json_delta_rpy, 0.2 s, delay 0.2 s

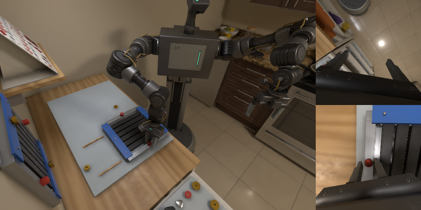R 581 -174 904, 23 -13 -97, -50 -87 0, 34. L 518 345 1119, 0 0 -100, 0 100 0, 110. Base. Camera 1080 -122 1621, -75 -3 -66, -8 100 4

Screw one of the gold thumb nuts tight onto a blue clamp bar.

{"right": {"position": {"x": 0.7, "y": -0.1, "z": 8.6}}}
